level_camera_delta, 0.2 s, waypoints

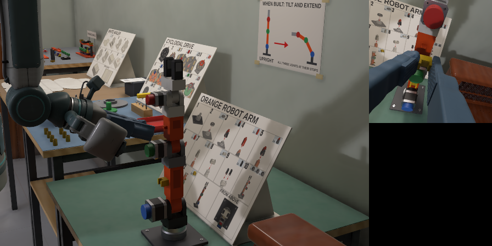R -79 290 954, 85 34 40, 42 0 -91, 19. Base. Camera 567, 0 27 96, 100 0 0

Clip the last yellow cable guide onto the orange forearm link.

R518497517499504502481 B499501500
